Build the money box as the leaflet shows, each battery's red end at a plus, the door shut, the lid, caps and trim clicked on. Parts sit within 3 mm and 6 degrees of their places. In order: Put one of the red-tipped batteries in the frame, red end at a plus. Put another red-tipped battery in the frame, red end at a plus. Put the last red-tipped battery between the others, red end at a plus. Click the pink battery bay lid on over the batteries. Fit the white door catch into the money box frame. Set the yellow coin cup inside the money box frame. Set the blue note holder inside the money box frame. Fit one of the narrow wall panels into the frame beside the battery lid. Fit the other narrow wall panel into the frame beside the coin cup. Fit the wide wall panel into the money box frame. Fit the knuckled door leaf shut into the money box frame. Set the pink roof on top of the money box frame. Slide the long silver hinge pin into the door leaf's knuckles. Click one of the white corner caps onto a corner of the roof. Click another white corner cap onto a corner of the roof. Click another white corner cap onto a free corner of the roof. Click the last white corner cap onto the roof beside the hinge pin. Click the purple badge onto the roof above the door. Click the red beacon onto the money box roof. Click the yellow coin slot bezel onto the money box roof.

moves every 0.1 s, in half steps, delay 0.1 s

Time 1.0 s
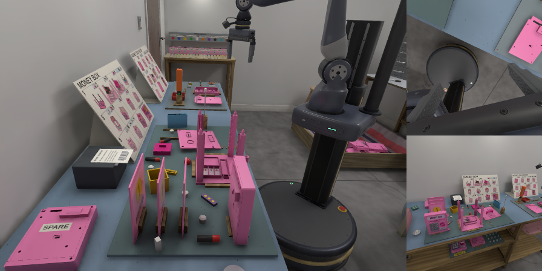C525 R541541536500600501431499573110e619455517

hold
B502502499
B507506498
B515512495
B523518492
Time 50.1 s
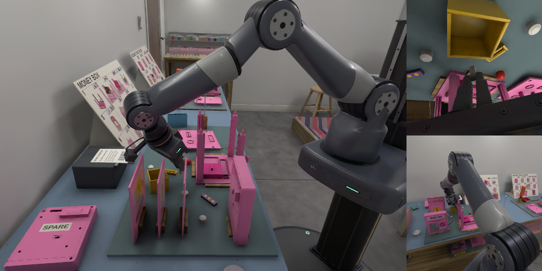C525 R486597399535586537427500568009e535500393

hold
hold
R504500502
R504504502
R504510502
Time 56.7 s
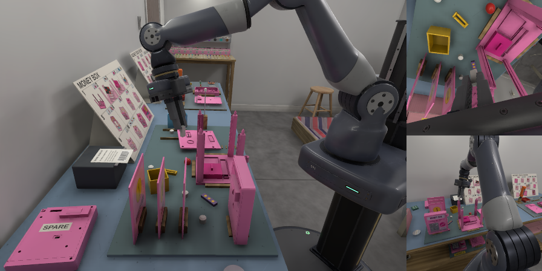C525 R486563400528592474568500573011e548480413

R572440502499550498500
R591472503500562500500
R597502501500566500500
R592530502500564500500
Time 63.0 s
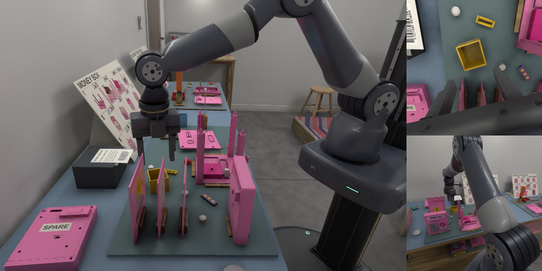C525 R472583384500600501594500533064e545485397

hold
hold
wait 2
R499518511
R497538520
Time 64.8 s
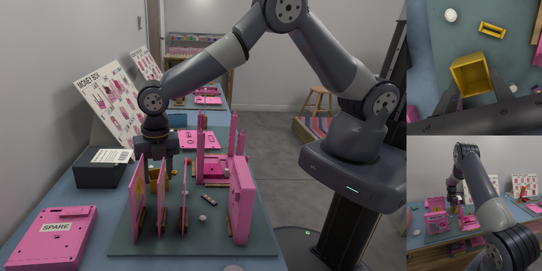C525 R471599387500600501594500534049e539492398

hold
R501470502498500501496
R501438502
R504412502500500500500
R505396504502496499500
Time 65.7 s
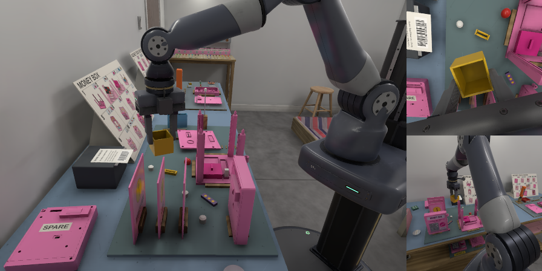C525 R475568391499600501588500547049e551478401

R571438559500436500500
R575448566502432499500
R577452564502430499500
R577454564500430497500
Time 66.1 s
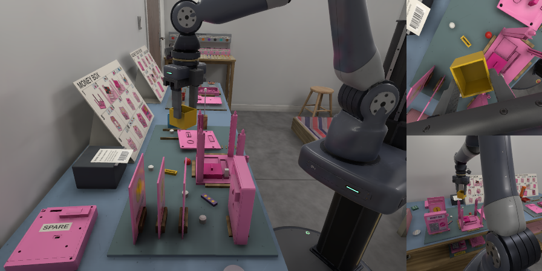C525 R490556404499600501556500583049e566465408

R578464566502430499500
R574484564500432500500
R558526549500446500500
R537564532502466499500
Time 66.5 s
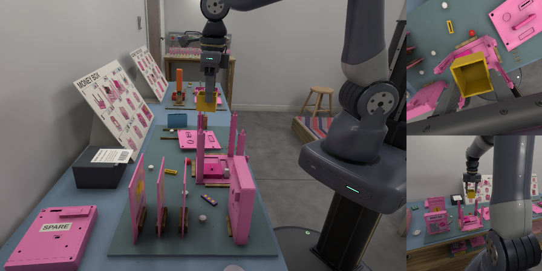C525 R506551418499600500509500600049e583458413

R517584515502482499500
R505588504
R503590500
R500590500
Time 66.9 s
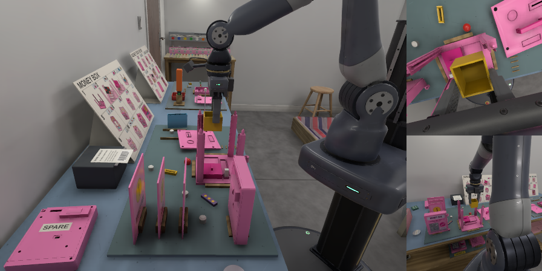C525 R510569421500600500497500600049e579459414

R500588500
R500584500
R503572500
R503556500
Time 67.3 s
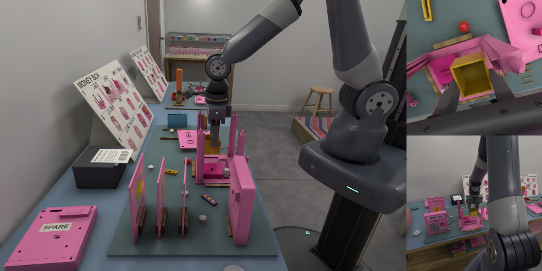C525 R510588421500600500497500600049e567465415

R502530499
hold
hold
hold
R501506502
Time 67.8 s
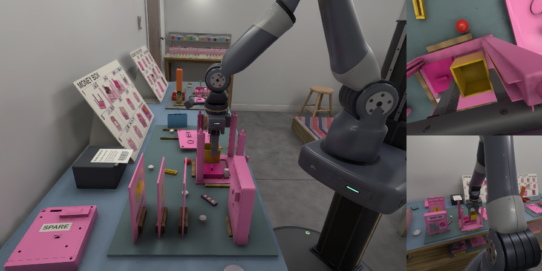C525 R510594420500600500497500600049e562468416

R500514503
R500516500500498500500
R500514500
hold
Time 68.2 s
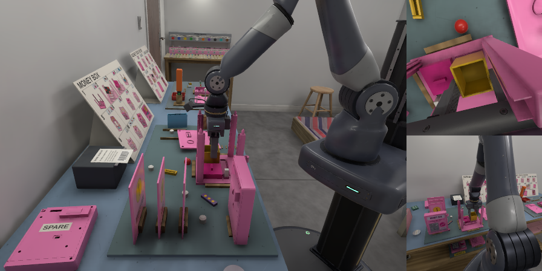C525 R510596421500600500496500600049e560470416

hold
hold
R500500500500500500510
R500500500500500500507
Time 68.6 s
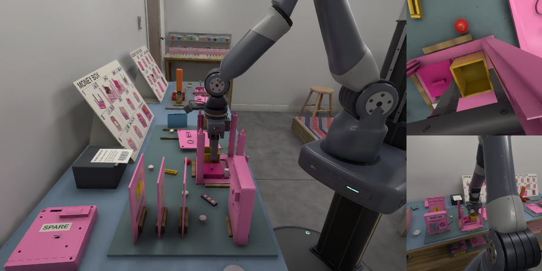C525 R510597421500600500496500600049e559470416

hold
hold
hold
hold
R503474500500500500503
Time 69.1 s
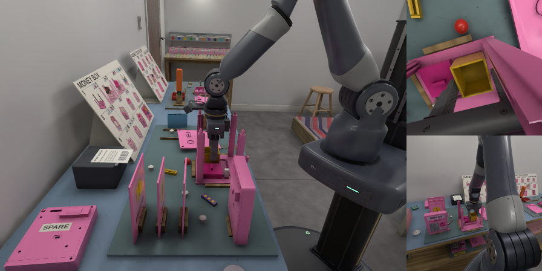C525 R510598421500600500496500600056e559470416

R503444500
R501420502
R500406500
R500398500
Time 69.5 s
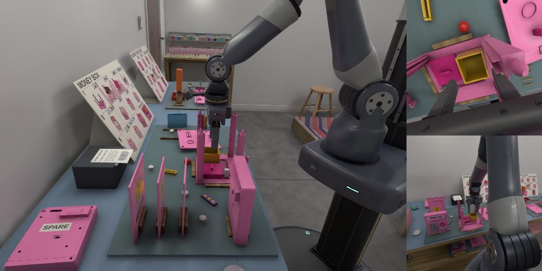C525 R510584421500600500496499600059e566465415

R498398504
R493404523
R484416542500498500471
R475450567500496500500
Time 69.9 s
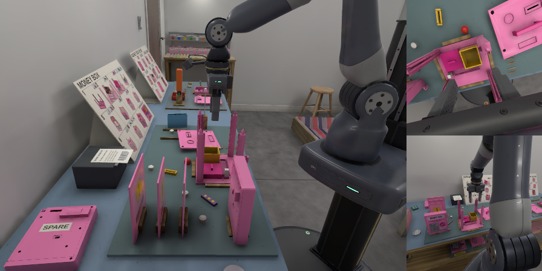C525 R509563424500600501496499600058e579459415

R467480586500496500500
R463506594500496500500
R465518595500494500500
R466522594500494500500
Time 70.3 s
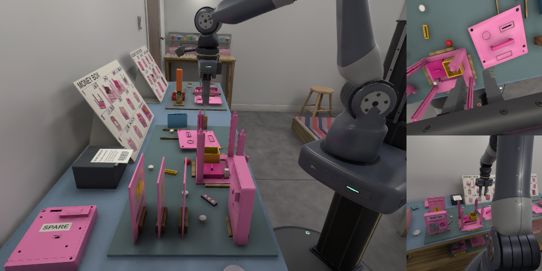C525 R501559442500600500493500600030e575461421

R466522594502496499500
R466520594503496500500
R465522595501494502500
R465520592500494500500
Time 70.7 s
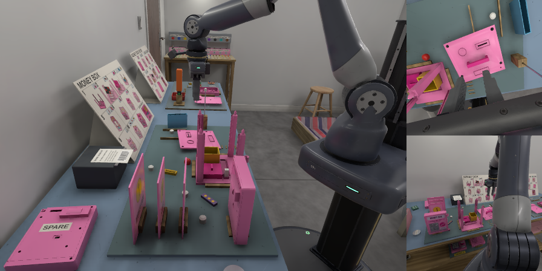C525 R494564463500600500489500599030e565469431

R466520594500494500500
R466520594501496502500
R467524591501496502500
R470538579503496500500
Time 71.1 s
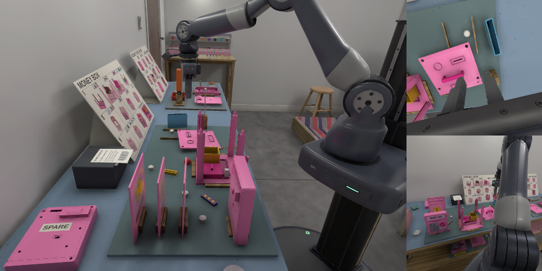C525 R486569484500600500485500599030e556480443

R474552565503496500500
R486552538
R497544515
R501524502
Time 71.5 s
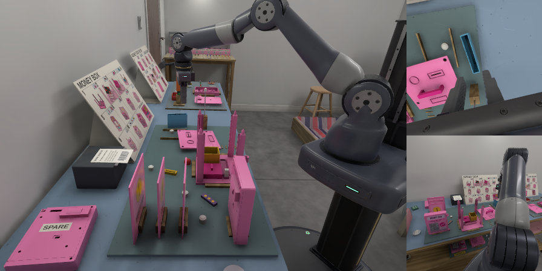C525 R481580496501600500482500598030e549493452

hold
hold
hold
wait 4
R492518496
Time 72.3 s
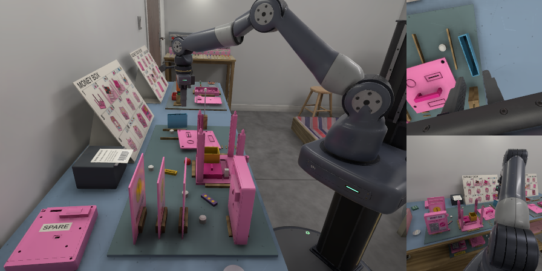C525 R481582496500600501483499598030e548494452

R484538495500498500500
R484550495
R489550496
R495542496
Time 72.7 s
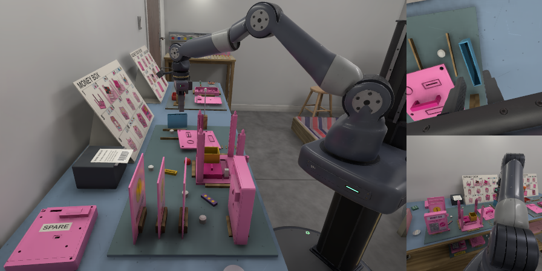C525 R478589495501600501482499598030e545499453

R499534498
R502520499
hold
hold
